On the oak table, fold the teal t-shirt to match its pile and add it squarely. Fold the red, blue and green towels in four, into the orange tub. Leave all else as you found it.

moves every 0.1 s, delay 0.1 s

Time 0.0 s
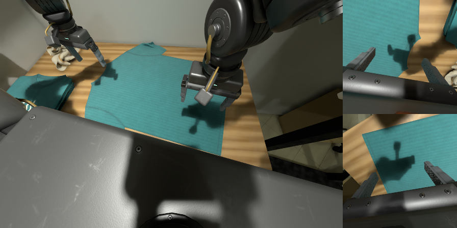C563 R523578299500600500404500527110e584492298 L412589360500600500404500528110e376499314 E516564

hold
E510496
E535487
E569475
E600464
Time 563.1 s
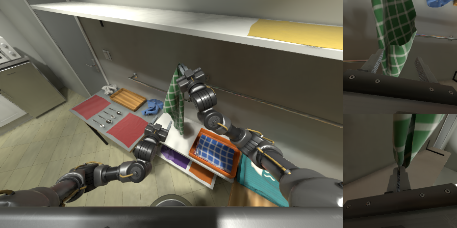C548 R511563383467486593411537474004e586613307 L490626356528519594406484531076e409633282 E500549

L518491518502487505500e570513482
L513494513501491503500e550507485
L506497507501495502500e528504491
L501498503501498501503
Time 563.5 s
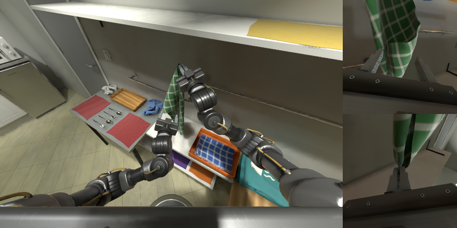C548 R511563383467486593411537474004e585613307 L497623362512518598404478516076e436639275 E500549

hold
hold
hold
hold
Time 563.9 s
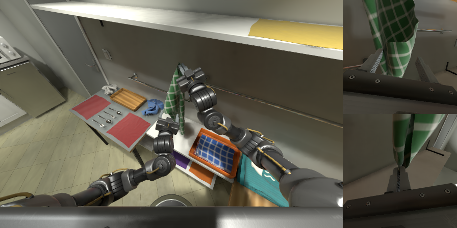C548 R511563383467486593411537474004e586613307 L497623363511517598404477515079e439640274 E500549

L500500499
hold
hold
hold
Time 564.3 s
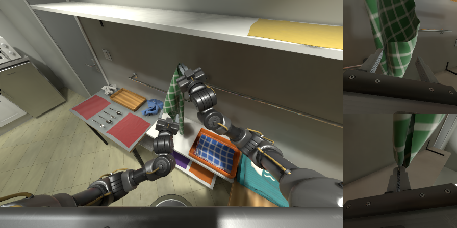C548 R511563383467486593411537474004e586613307 L497623362511517598404477515079e439640274 E500549

hold
hold
hold
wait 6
L500500504
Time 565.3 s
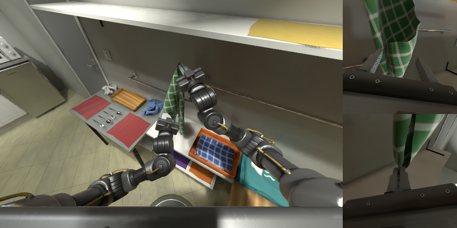C548 R511563383467486593411537474004e586613307 L497623362511517598404477515079e439640274 E500549

L500501509
L501502515
L501503518
L501503519
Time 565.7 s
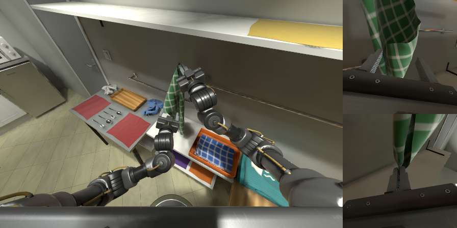C548 R511563383467486593411537474004e586613307 L498624367511517598404477515079e439639276 E500549

L501503518
L501502519
L501502518
L501502515
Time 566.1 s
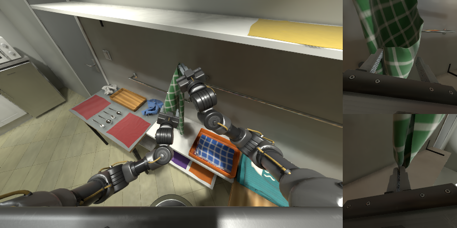C548 R511563383467486593411537474004e586613307 L498625375511517598404477515079e438637281 E500549

L501502510e498495508
L501501505
hold
hold
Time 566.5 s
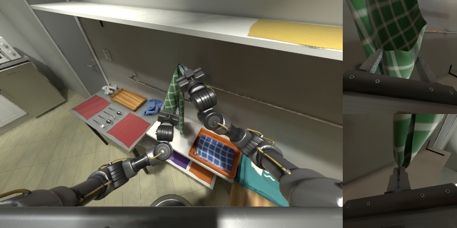C548 R511563383467486593411537474004e586613307 L498626378511517598404477515079e438635284 E500549

L499499500500500499490
L500500500
L500500500500500500500
hold
L500500500500500500497
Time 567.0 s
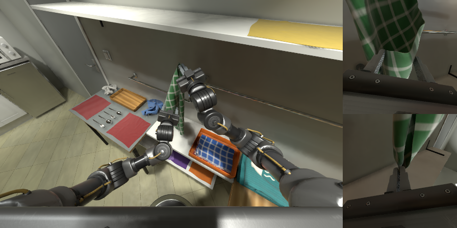C548 R511563383467486593411537474004e586613307 L498626378511517598404478515069e438635284 E500549

L500500500
hold
L500499500500500500490
hold
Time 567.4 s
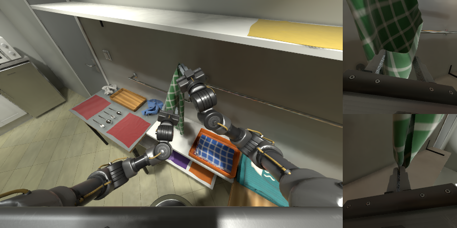C548 R511563383467486593411537474004e586613307 L498626378511517598404478515066e438635284 E500549

L500500500
hold
hold
L500500500500500500490
